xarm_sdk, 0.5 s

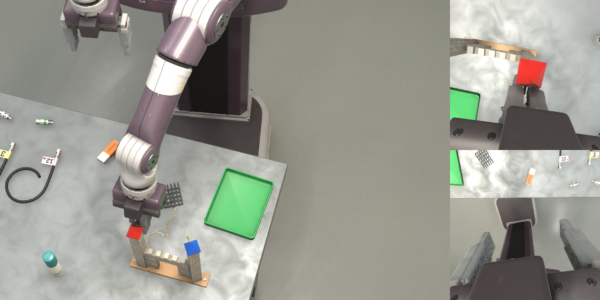R 336 -139 1183, 0 0 -100, 0 -100 0, 94. L 608 -40 951, 21 -4 -98, -17 -98 1, 10. Camera 1197 205 2358, -48 -6 -87, -11 99 -1
right.set_servo_cartesian([335.6, -139.5, 1183.0, -180.0, 0.1, 0.0])
right.set_gripper_position(850)
left.set_servo_cartesian([607.6, -40.4, 951.2, 179.7, -12.4, -9.9])
left.set_gripper_position(87)

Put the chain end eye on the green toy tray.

right.set_servo_cartesian([335.5, -139.3, 1183.1, -180.0, 0.1, 0.0])
left.set_servo_cartesian([582.8, -34.8, 957.3, 179.7, -12.3, -9.9])
left.set_gripper_position(0)
